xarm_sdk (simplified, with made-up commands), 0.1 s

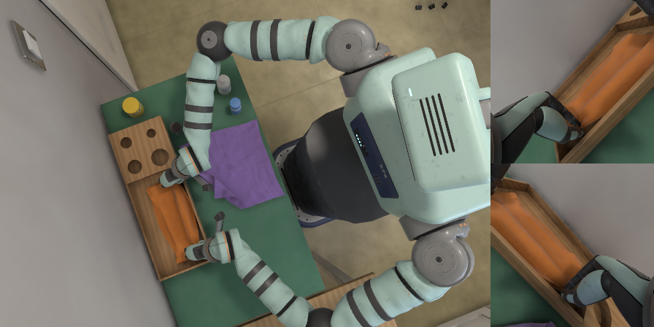R 554 -146 30, -4 0 -100, 100 -1 -4, 0, tips 13 31 105, 14 41 105, 5 38 53. L 560 61 29, 1 0 -100, -100 1 -1, 0, tips 12 -30 105, 14 -43 105, 5 -38 52. Base. Camera 386 -3 1165, -4 -10 -99, -93 36 0
right.set_servo_cartesian([554.0, -146.4, 30.1, -177.7, 0.2, 89.6])
right.set_gripper_position(0)
right.move_thumb(12.7, 31.3, 104.7)
right.move_index(14.3, 41.3, 105.0)
right.move_middle(5.3, 37.8, 52.9)
left.set_servo_cartesian([559.7, 60.6, 29.2, -179.2, -0.1, -90.5])
left.set_gripper_position(0)
left.move_thumb(12.2, -30.2, 105.2)
left.move_index(14.1, -42.7, 105.3)
left.move_middle(5.2, -37.6, 52.4)
base.move(0.0, 0.0, 0.0)

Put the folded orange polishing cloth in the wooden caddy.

right.set_servo_cartesian([551.5, -146.4, 30.3, -174.5, 0.0, 89.6])
right.move_thumb(13.9, 44.0, 99.9)
right.move_index(16.6, 29.3, 100.0)
right.move_middle(5.3, 37.3, 53.0)
left.set_servo_cartesian([555.6, 59.9, 29.4, -183.5, -0.1, -90.5])
left.move_thumb(13.4, -45.0, 99.7)
left.move_index(16.0, -30.7, 100.3)
left.move_middle(5.2, -37.7, 53.1)
base.move(-0.1, -0.1, 0.0)
